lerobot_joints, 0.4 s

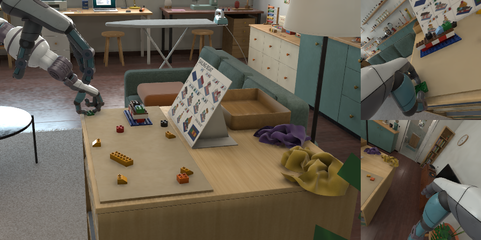R joints 107 66 -47 113 -102 101 -141, 632 -366 486, -1 0 -100, 100 0 -1, 119, tips 21 -14 152, 30 130 154, 6 130 155. L joints 85 104 -94 112 42 -39 72, 472 707 13, 0 2 -100, -83 -56 -1, 13, tips 24 -34 134, 26 -80 136, 9 -54 85. Torso joints 492. Base. Camera 909 -1314 736, -1 94 -35, 100 2 2
{"right_j1.pos": 107.4, "right_j2.pos": 66.1, "right_j3.pos": -46.9, "right_j4.pos": 112.9, "right_j5.pos": -102.3, "right_j6.pos": 100.5, "right_j7.pos": -140.6, "right_grip.pos": 100, "right_thumb_x.pos": 21.3, "right_thumb_y.pos": -13.6, "right_thumb_z.pos": 151.9, "right_index_x.pos": 29.9, "right_index_y.pos": 129.6, "right_index_z.pos": 153.6, "right_middle_x.pos": 5.7, "right_middle_y.pos": 130.3, "right_middle_z.pos": 154.5, "left_j1.pos": 84.8, "left_j2.pos": 103.6, "left_j3.pos": -94.3, "left_j4.pos": 111.9, "left_j5.pos": 41.6, "left_j6.pos": -39.2, "left_j7.pos": 72.0, "left_grip.pos": 11, "left_thumb_x.pos": 24.2, "left_thumb_y.pos": -34.0, "left_thumb_z.pos": 133.5, "left_index_x.pos": 25.9, "left_index_y.pos": -79.8, "left_index_z.pos": 135.8, "left_middle_x.pos": 8.8, "left_middle_y.pos": -54.1, "left_middle_z.pos": 85.5, "t1.pos": 491.7, "forward.pos": 0.0, "left.pos": 0.0, "turn_left.pos": 0.0}

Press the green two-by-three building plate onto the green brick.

{"right_j1.pos": 107.4, "right_j2.pos": 66.0, "right_j3.pos": -47.0, "right_j4.pos": 112.8, "right_j5.pos": -102.4, "right_j6.pos": 100.5, "right_j7.pos": -140.7, "right_grip.pos": 100, "right_thumb_x.pos": 21.2, "right_thumb_y.pos": -13.5, "right_thumb_z.pos": 151.9, "right_index_x.pos": 30.0, "right_index_y.pos": 129.5, "right_index_z.pos": 153.6, "right_middle_x.pos": 5.7, "right_middle_y.pos": 130.2, "right_middle_z.pos": 154.5, "left_j1.pos": 85.3, "left_j2.pos": 101.8, "left_j3.pos": -85.9, "left_j4.pos": 111.8, "left_j5.pos": 51.0, "left_j6.pos": -44.6, "left_j7.pos": 61.9, "left_grip.pos": 0, "left_thumb_x.pos": 25.2, "left_thumb_y.pos": -44.0, "left_thumb_z.pos": 129.5, "left_index_x.pos": 28.0, "left_index_y.pos": -67.5, "left_index_z.pos": 130.2, "left_middle_x.pos": 8.8, "left_middle_y.pos": -55.1, "left_middle_z.pos": 83.8, "t1.pos": 491.7, "forward.pos": -0.1, "left.pos": -0.1, "turn_left.pos": 0.0}
